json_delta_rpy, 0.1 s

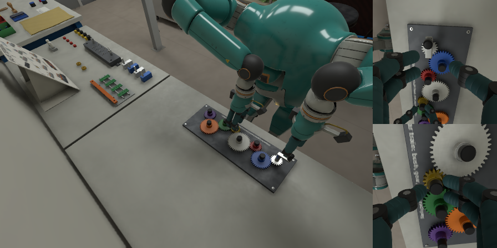R 373 70 60, 7 1 -100, 99 11 7, 20, tips 0 -19 145, 12 18 146, -12 18 146. L 383 267 146, -1 0 -100, 99 11 -1, 35, tips 0 26 145, 12 -27 146, -12 -25 146. Base. Camera 747 326 639, -32 -52 -79, -77 62 -10

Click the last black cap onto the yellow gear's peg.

{"right": {"grip": 0.28}}
